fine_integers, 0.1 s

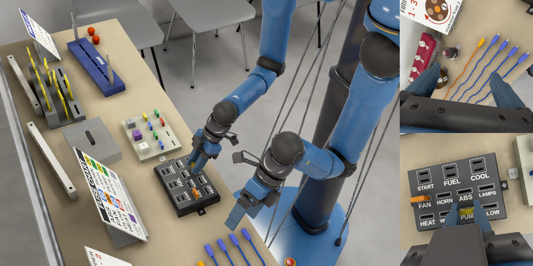R 423 -76 63, 47 0 -88, -1 -100 0, 28. L 459 271 256, 50 7 -87, -81 -33 -49, 94. Base. Camera 846 779 1216, -32 -61 -72, -89 45 1
42267,-7557,6328,-30468,213,-7655,2780,45886,27066,25578,-22432,15649,-5412,9400,0,0,0

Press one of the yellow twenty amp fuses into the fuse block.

42197,-7619,5105,-30483,210,-7640,1970,45893,27070,25555,-22437,15652,-5406,9400,-8,0,0
